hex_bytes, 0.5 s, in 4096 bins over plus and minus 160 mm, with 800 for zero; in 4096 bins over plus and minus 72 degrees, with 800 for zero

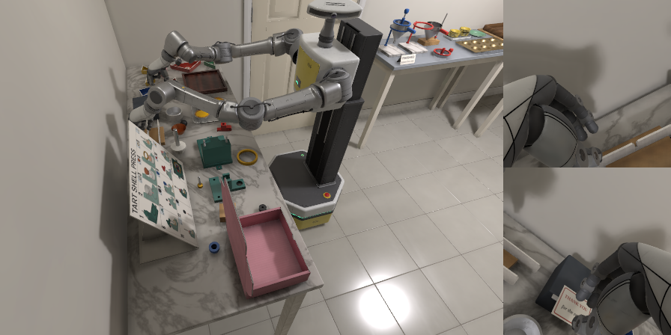R -420 720 1209, -2 100 8, -96 0 -26, 18, tips 16 34 134, 25 67 135, 6 68 135, -11 44 71. L -444 768 952, -7 97 25, 96 0 26, 17, tips 16 -34 134, 25 -68 135, 6 -67 135, -11 -44 72. Base. Camera 1680, 2 73 69, 100 -3 0

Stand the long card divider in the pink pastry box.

7FF7FE7F6800800800D458008008008008008008008008008008008007B28058DC800800800D4B800800800800800800800800800800800800800800800
